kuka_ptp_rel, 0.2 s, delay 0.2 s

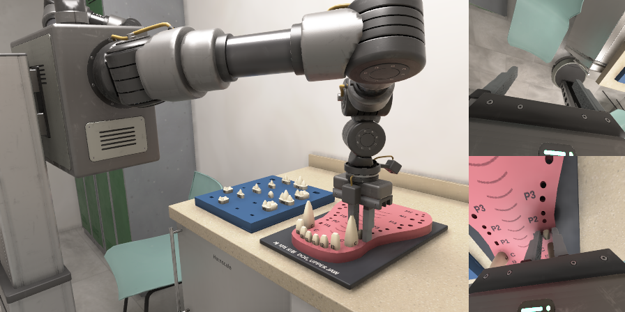R joints 103 65 -125 110 -66 -2 -43, 427 -465 48, 0 0 -100, -6 -100 0, 21. L joints -23 130 19 118 -63 27 140, 413 457 268, 0 0 -100, 0 -100 0, 110. Torso joints 812. Base. Camera -233 -853 400, 62 75 -23, 76 -65 -5

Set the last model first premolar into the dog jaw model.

R: PTP_REL {A1 2.32, A2 0.62, A3 0.87, A4 1.08, A5 -2.62, A6 1.37, A7 0.55}
R: GRIP(21.0)
L: PTP_REL {A1 0.07, A2 -0.05, A3 -0.03, A4 0.06, A5 -0.03, A6 -0.02, A7 0.00}
